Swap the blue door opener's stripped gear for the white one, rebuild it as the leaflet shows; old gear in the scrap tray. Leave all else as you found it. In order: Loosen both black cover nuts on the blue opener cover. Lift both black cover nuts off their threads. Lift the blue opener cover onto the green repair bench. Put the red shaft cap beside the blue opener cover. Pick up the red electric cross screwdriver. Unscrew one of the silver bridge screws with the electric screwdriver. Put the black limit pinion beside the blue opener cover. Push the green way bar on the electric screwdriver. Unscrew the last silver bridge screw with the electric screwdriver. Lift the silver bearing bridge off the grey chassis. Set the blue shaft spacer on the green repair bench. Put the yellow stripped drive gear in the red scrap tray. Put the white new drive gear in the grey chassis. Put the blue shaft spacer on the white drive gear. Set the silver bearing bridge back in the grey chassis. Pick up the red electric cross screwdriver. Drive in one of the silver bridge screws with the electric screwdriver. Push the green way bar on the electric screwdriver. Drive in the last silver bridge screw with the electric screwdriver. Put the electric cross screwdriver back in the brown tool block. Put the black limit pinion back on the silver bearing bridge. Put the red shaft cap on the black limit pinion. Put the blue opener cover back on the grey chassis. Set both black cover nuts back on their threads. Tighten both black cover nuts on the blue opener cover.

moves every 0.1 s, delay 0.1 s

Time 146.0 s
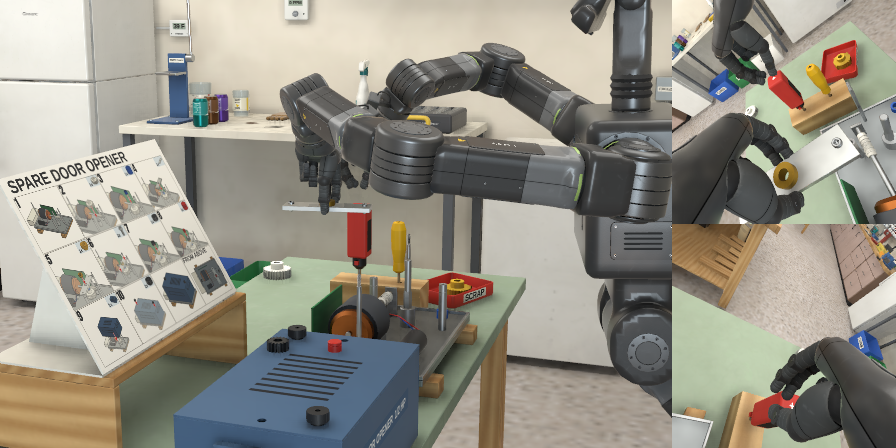C513 R510588724499600500417499555010t515534624i524560626m506560625r490540566l479539560e583538770 L495590680500600500484500401034t515478624i523429625m506429625r490457556l478458551e525556590

hold
R501499499
hold
B499503499
B496512494
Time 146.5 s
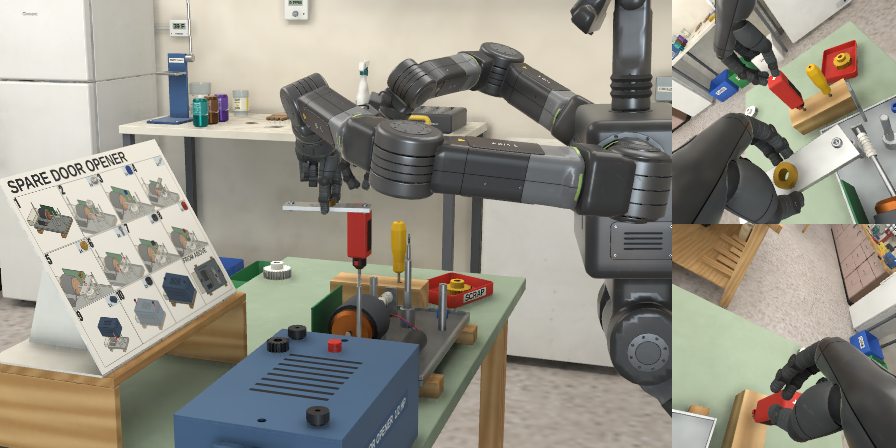C513 R510589723500600500417500555010t515534624i524560626m506560625r490540566l479539560e583538770 L495590680500600500484500401034t515478624i523429625m506429625r490457556l478458551e525556589

B491525488
B486538482
B483548477
B481556473
B479561471
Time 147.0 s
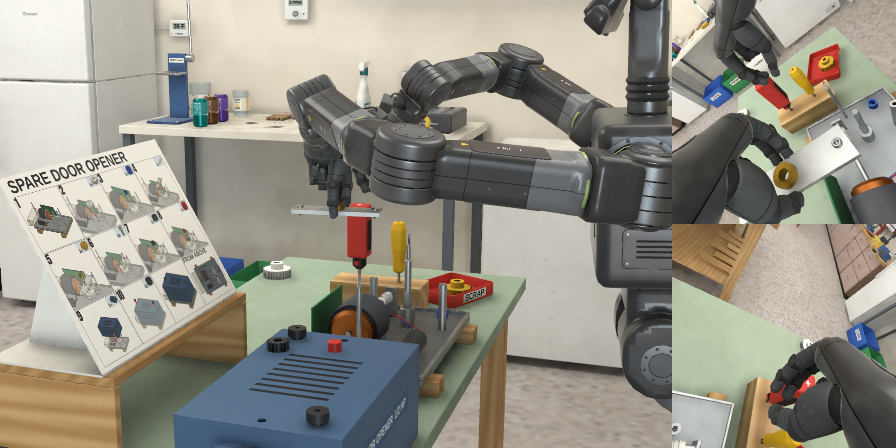C513 R519588709500600500421500561010t515534624i524560626m506560625r490540566l479539560e594537751 L501590667500600500477500403034t515478624i523429625m506429625r490457556l478458551e524556574

B479560471
B481558472
B482553474
B485544479
B488533484
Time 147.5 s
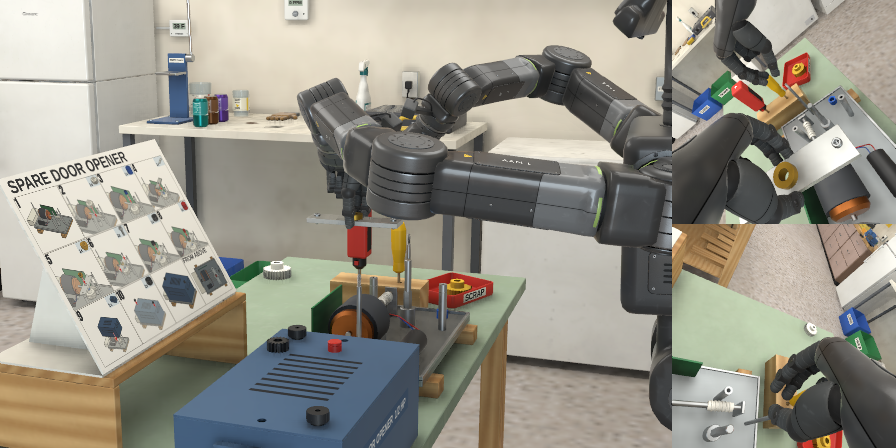C513 R530588688500600500427500568010t515534624i524560626m506560625r490540566l479539560e609538723 L508590648500600500468500405034t515478624i523429625m506429625r490457556l478458551e522556555

B493521490
hold
hold
hold
hold
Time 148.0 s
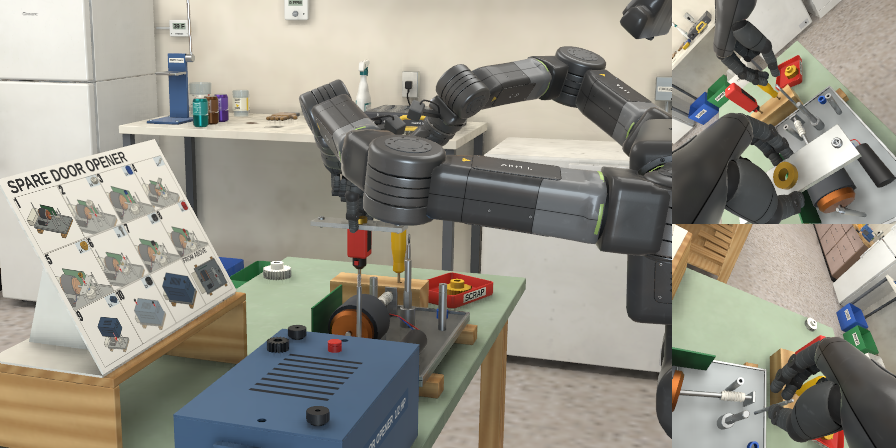C513 R531589686500600500428500569010t515534624i524560626m506560625r490540566l479539560e611538718 L509591646500600500466500406034t515478624i523429625m506429625r490457556l478458551e521556551

hold
hold
hold
hold
hold
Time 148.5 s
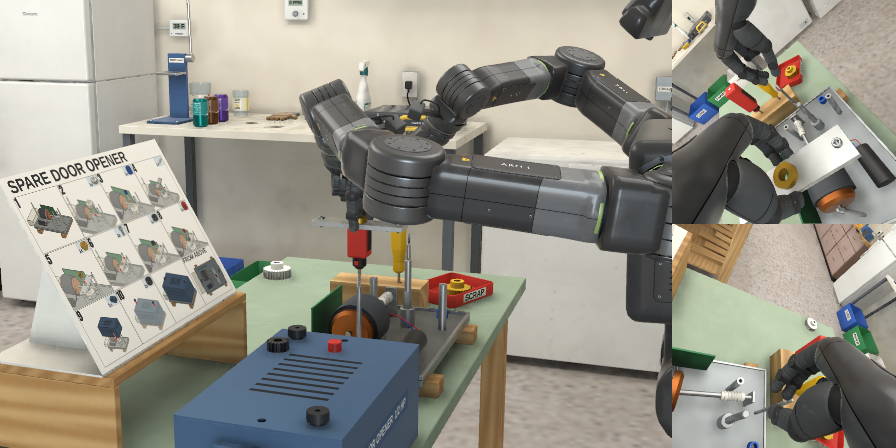C513 R531588685500600500428500569010t515534624i524560626m506560625r490540566l479539560e611538718 L509590645500600500467500406034t515478624i523429625m506429625r490457556l478458551e521556551

R501499499
L501498498
hold
R501502498
R501512500
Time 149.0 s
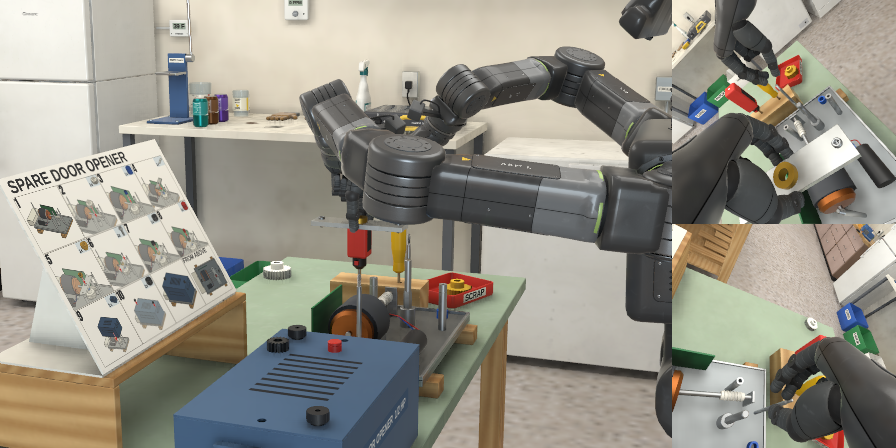C513 R531589685500600500428500569010t515534624i524560626m506560625r490540566l479539560e611538718 L509590645500600500467500406034t515478624i523429625m506429625r490457556l478458551e521556551

R501524501
R502534502
R502537502
R502533502
R502524501
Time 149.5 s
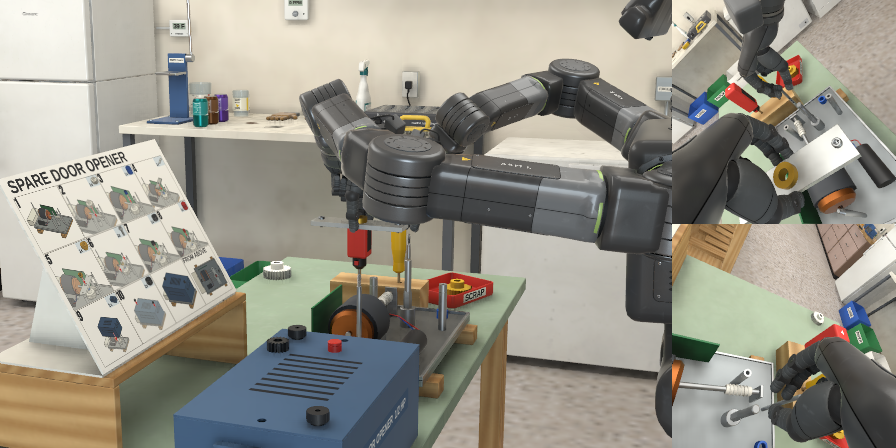C513 R532604686500600500428500569010t515534624i524560626m506560625r490540566l479539560e610544720 L509590645500600500467500406034t515478624i523429625m506429625r490457556l478458551e521556551

R501512500
hold
hold
hold
R501487506t500496500i500504500m500504500
R502476515500501500500t500491500i500509500m500509500
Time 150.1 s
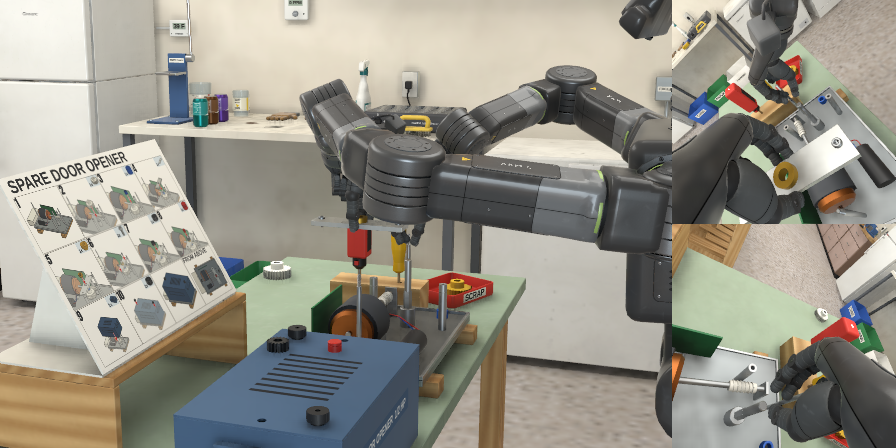C513 R532607686500600500428500569010t515534624i524560626m506560625r490540566l479539560e610546720 L509590645500600500467500406034t515478624i523429625m506429625r490457556l478458551e521556551

R503476533500503500500t500486500i500514500m500514500e522495506
R504486549500505500500t500487500i500512500m500512500e526501508
R504495559500506500500
R503499562500506500500
R503500562501505500500
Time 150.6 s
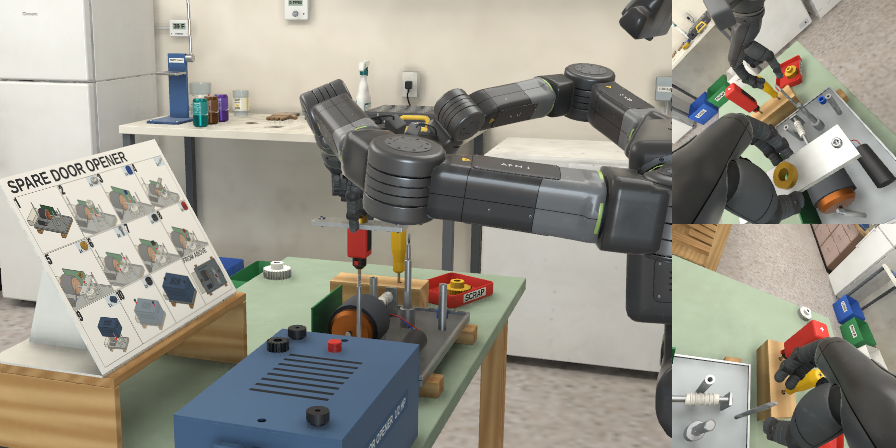C513 R533600704500600500432500573041t515519624i524574626m506575625r490540566l479539560e620546723 L509590645500600500467500406034t515478624i523429625m506429625r490457556l478458551e521556551

R504501561501505500500
R504501560501505501500
R504502562500506501500e511507503
R504507561501506501500e506506502
R504512560501506500500e500505501
